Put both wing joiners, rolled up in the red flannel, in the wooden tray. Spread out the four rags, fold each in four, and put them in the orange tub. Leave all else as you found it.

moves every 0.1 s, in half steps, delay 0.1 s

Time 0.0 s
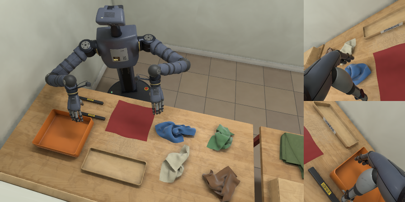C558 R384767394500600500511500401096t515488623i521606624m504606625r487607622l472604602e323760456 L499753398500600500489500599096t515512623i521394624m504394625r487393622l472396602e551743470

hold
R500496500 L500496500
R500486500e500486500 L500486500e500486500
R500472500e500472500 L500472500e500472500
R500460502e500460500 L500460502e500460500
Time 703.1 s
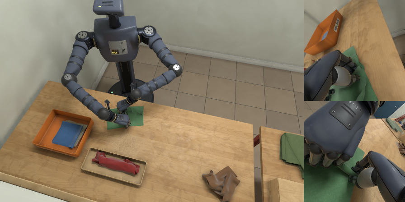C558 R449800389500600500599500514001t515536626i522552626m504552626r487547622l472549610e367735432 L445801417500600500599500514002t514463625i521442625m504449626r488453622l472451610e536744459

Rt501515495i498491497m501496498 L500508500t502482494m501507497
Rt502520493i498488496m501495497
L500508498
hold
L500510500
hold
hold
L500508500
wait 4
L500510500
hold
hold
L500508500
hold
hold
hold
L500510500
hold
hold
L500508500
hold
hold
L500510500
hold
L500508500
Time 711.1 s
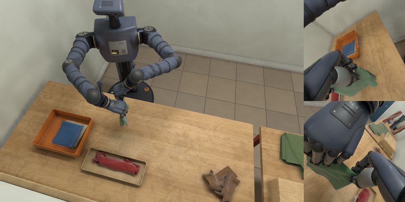C558 R451739377500600500600500506000t514537625i521551626m504552626r487547622l472549610e380706433 L450740405500600500600500506000t515461625i522445625m503449627r488453622l473451610e531716452

R493504493 B531498445
R492502495 B537498436
L496500500 B541498432
B541497429
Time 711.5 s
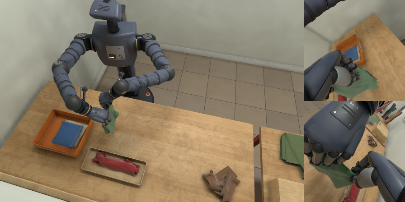C558 R426740363500600500599500489000t514537625i521551626m504552626r487547622l472549610e364706430 L430740391500600501600500490000t515461625i522445625m503449627r488453622l473451610e517716425

B540497430
B536498438
B531498450
B523499460
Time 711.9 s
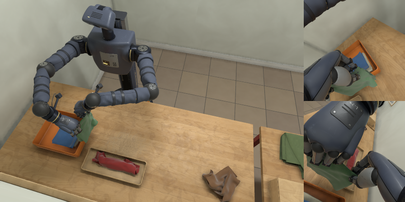C558 R391740351500600500595500469000t514537625i521551626m504552626r487547622l472549610e344706429 L400740377500600501595500470000t515461625i522445625m503449627r488453622l473451610e492716394

R506496503 B515499475
hold
R508496503 L506496503
hold
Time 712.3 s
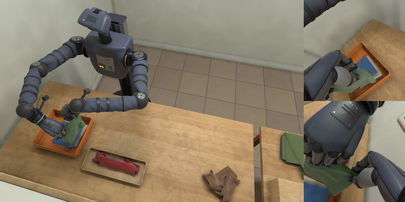C558 R376740348501600500592500462000t514537625i521551626m504552626r487547622l472549610e336706430 L387740374501600501593500462000t515461625i522445625m503449627r488453622l473451610e481716382

hold
hold
hold
hold
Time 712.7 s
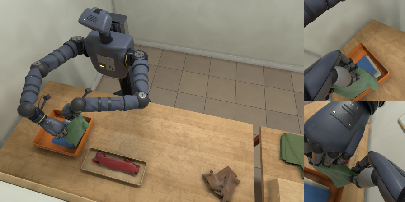C558 R378740349500600500592500462000t514537625i521551626m504552626r487547622l472549610e336706430 L388740374500600501593500463000t515461625i522445625m503449627r488453622l473451610e481716383

hold
hold
hold
hold
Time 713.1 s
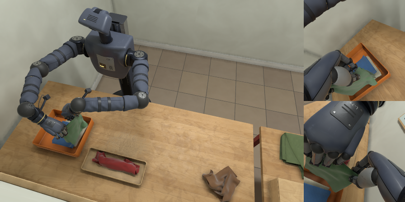C558 R378740349500600500592500462000t514537625i521551626m504552626r487547622l472549610e336706430 L388740374500600501593500463000t515461625i522445625m503449627r488453622l473451610e481716383

hold
hold
hold
hold
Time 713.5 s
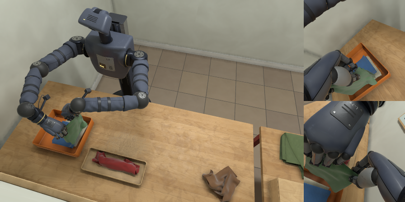C558 R377740349500600500592500462000t514537625i521551626m504552626r487547622l472549610e336706430 L388740374500600501593500463000t515461625i522445625m503449627r488453622l473451610e481716383

hold
hold
hold
hold
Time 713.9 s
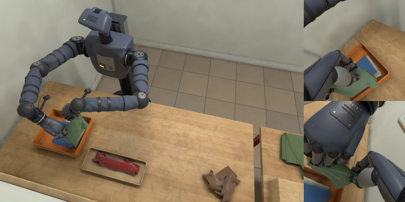C558 R377740349500600500592500462000t514537625i521551626m504552626r487547622l472549610e336706430 L388740374500600501593500463000t515461625i522445625m503449627r488453622l473451610e481716383

hold
hold
hold
hold
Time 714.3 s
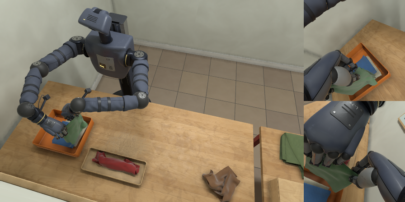C558 R377740349500600500592500462000t514537625i521551626m504552626r487547622l472549610e336706430 L388740374500600501593500463000t515461625i522445625m503449627r488453622l473451610e481716383

hold
hold
R498504502500498500500 L494504503500498500500
R496510504500494500500 L486508505500496500500
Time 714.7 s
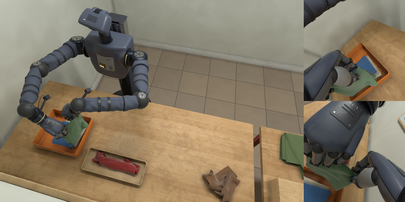C558 R377740349500600500592500462000t514537625i521551626m504552626r487547622l472549610e336706430 L388740374500600501593500463000t515461625i522445625m503449627r488453622l473451610e481716383

R494518505500490500500 L481514508500494500500
R492520505500490500500 L477516510500492500500
R493522507500488500500 L473518510500490500500
R493524507500488500500 L473518510498490500500
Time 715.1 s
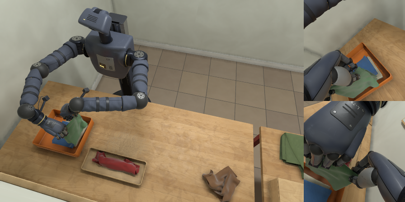C558 R376743349500600500595500467000t514537625i521551626m504552626r487547622l472549610e336708429 L384742376500600501594500467000t516461625i522445625m503449627r488453622l473451610e479716382

R493528507500490500500 L473518510498492500500
R492532505500490500500 L473520510500492500500
R496534504 L475524508500492500500
R500534502 L481526508500494500500
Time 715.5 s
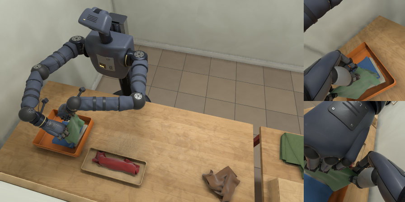C558 R375749351500600500597500475000t514537625i521551626m504552626r487547622l472549610e335712429 L378746378500600500596500473000t516461625i522445625m503449627r488453622l473451610e476717382

R500536502 L488528505498496502500
R498534502 L494532503e504508500
R490532503500498500500e490512505 L496534500500498500500
R482528502e490506505 L494534501
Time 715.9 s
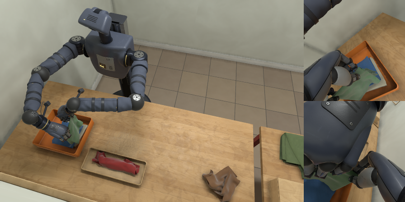C558 R375757351500600500597500476000t514537625i521551626m504552626r487547622l472549610e333716429 L375753379500600500597500476000t516461625i522445625m503449627r488453622l473451610e475720382

R474524504 L490534503
R472522506 L486532505
R470520507 L482528506
R470518507 L478526506
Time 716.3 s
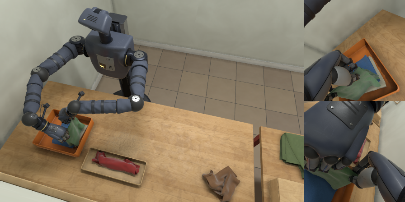C558 R370762352500600500597500477000t514537625i521551626m504552626r487547622l472549610e330718431 L373760379500600500597500477000t516461625i522445625m503449627r488453622l473451610e474722382

R470518507500500498500 L474524506500500498500
R470516507 L475522508500500496500
R468518507500500498500 L474522506498500496500
R470520507500500498500 L474522506498500496500
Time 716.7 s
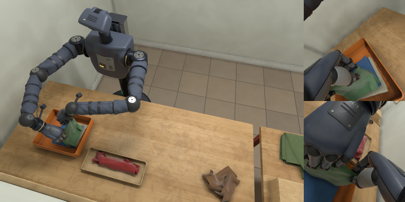C558 R363766353501600500597499477000t514537625i521551626m504552626r487547622l472549610e326721433 L368766380502600500597498477000t516461625i522445625m503449627r488453622l473451610e468724382

R472522506500500498500 L474524506500500496500
R474522506500500498500 L476524506500500496500
R474524506498500498500 L476526506498500496500
R474524506498500498500 L476526506498500496500
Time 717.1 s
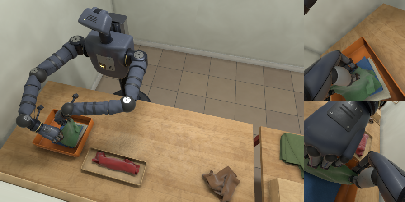C558 R357771355503600500597497477000t514537625i521551626m504552626r487547622l472549610e323724434 L363771382505600499597495477000t516461625i522445625m503449627r488453622l473451610e462726383

R474524506500500498500 L477526508
R476524506500500498500 L477526508500500496500
R476526506500500498500e491508509 L478526506498500496500
R476528506500500498500 L478526506498500496500
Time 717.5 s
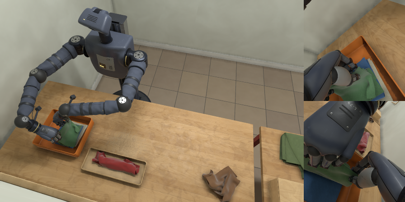C558 R352776356504600499597495477000t514537625i521551626m504552626r487547622l472549610e321728436 L358776383508600499597492477000t516461625i522445625m503449627r488453622l473451610e455728385

R476526506500500496500 L478526506
R478526506 L478526506500500496500
R478528506500500498500 L480528506
R480528506 L480528506498500496500e471504511
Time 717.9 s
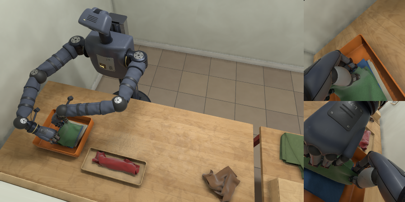C558 R347782357507600499597493477000t514537625i521551626m504552626r487547622l472549610e319730438 L353782384511599498597489477000t516461625i522445625m503449627r488453622l473451610e449731387

R480530506500500498500 L480528504e473502510
R482528504 L480526506498500498500
R482528504 L484528503500500498500
R486522503498500498500 L486524503500500498500
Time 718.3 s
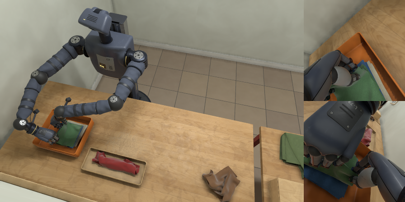C558 R343789358508600499597492477000t514537625i521551626m504552626r487547622l472549610e319734438 L349788385513599497596486477000t516461625i522445625m503449627r488453622l473451610e444732389

R490518503 L490518503
R492512503 L492512503
hold
R500502500
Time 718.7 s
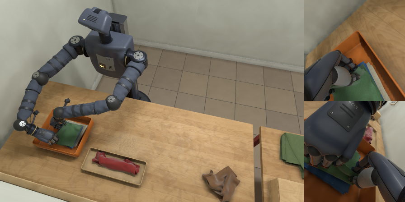C558 R340793359509600498597491477000t514537625i521551626m504552626r487547622l472549610e319736439 L347793386514599497596485477000t516461625i522445625m503449627r488453622l473451610e440735391

hold
hold
hold
L500500502500500498500
R494496503t502515495i499492497m500497498r500502500l499503500 L494498503t501487495i499505498m501504497r500497500l499497500
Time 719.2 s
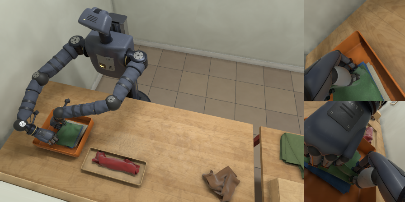C558 R340793359509600498597491477000t514537625i521551626m504552626r487547622l472549610e319737439 L347793386514599496596485477000t516461625i522445625m503449627r488453622l473451610e440735391

R488492503t501502498i500505500m500507499r500508500l498511501 L488494505t500500498i499496500m501493499r500492500l496488501
R482486504t501489499i500516500m500512498r499519500l499519501 L484486505t500513499i499487500m501483499r500482501l499481501
R484482505t501485500i500519500m501516500r500521500l500518500 L484480503t499517500i500485500r500481500l500482500
R488474503502502502500t500485500i500516499m500514500l501510499 L488474503500500502500t499516501i500488500m501486500r500487499
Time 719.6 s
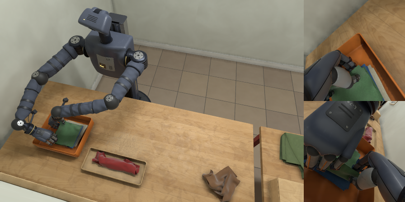C558 R337791359509600498597491477013t515533624i521561626m504561625r487560622l471563611e318736439 L344791386515599497596485477014t516466624i521437625m504438626r488440622l470436611e438734392

R494470503t500493500i500507499m500508500r501508500l501507499 L492470503500500504500r500491499l501493499
R496470502500500504500l501505499 L498470500501500506500t500503500
R496470500r500501500 L498470500501500506500m500499500
R498468500502500502500 L498468500502500504500l501499500
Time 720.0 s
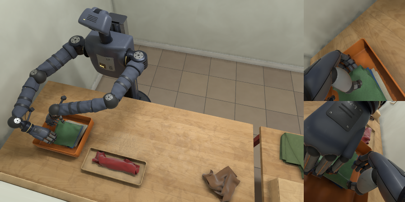C558 R336785360507600498597493476034t515522624i521571625m504572625r488572622l472573609e317733440 L342785387512599497596488477034t515478625i521429625m504428626r488428621l472427609e437732392

R502468500502500502500 L500468500502500504500
R504468500e498478502 L504470500500500504500
R506468499500500504500e498478500 L506470499500500504500
R506470499e500478498 L508470499502500504500
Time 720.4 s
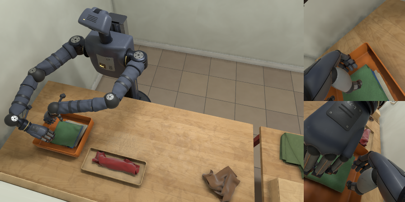C558 R336778360505600499597494476034t515522624i521571625m504572625r487572622l472574609e317729440 L342778387509600497597491476034t515478624i521429625m504428626r488428621l473426610e439729391

R508470497500500502500 L508470499502500504500
R508470499500500502500 L506470499500500504500
R508470499 L506470497500500504500
R504472498500500502500 L506472497500500504500
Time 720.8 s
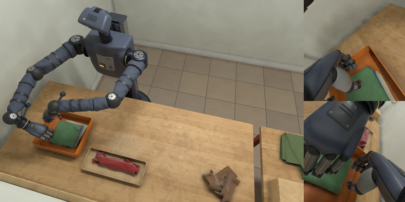C558 R337772359503600499597497476034t515522624i521571625m504572625r487572622l472574609e317725440 L344772386506600498597494477034t515478624i521429625m504428626r488428621l473426610e442727390

R506476497 L506476499
R504482500500500502500 L504482500502500502500
R502486500 L502486500
hold
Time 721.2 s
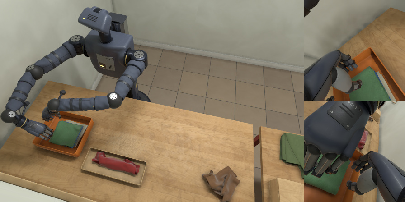C558 R338767359502600499597498476034t515522624i521571625m504572625r487572622l472574609e317722439 L345767386504600499597496476034t515478624i521429625m504428626r488428621l473426610e443725389

hold
hold
R501486508502508500500t500492500i500508500m500508500r500508500l500507500 L518490496500494502500t500508500i500492500m500492500r500492500l500492500
R499472516502516502500 L536478495500486502500e545478482
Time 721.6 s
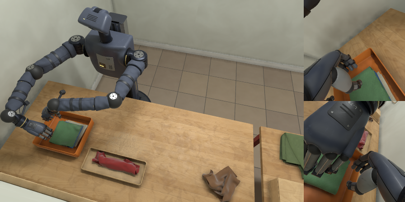C558 R338766359502600500597498476035t515522624i521572625m504572625r487572622l472574609e317722439 L345766386504600500597496477035t515478624i521428625m504428626r488428621l473426610e444725389

R498458524500522502500l500506500 L552468493498480502500e563468480
R499450530500528502500e456468550 L562462495500476502500
R499448532500532502500e457460556 L568458492500474502500
R501446530500532500500 L569454490500474504500
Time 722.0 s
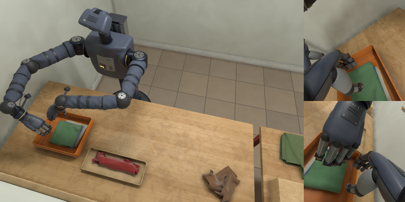C558 R338757364500600500591500458050t515514624i521579625m504580625r487580622l472582609e309718447 L356759385502600500600498492050t515486624i521421625m504420626r488420621l473419610e456719385

R503460532502532500500 L571462490500472502500
R505468530502534500500 L569464490500472502500
R509480531500534500500 L566470492502472500500
R511486531500532500500 L562474493502472500500
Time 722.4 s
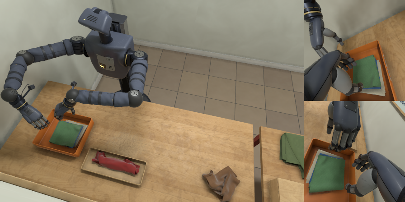C558 R338749371500600501578501437050t515514624i521579625m504580625r487580622l472582609e302711458 L371751382499600499599501513050t515486624i521421625m504420626r488420621l473419610e473712383

R511486531500532500500e482476544 L558480493500470500500
R511486531500534500500e486474541 L554486493500470500500
R513486531500534500500e488476541 L554486493500472500500
R513486531500532500500 L554486495500472498500
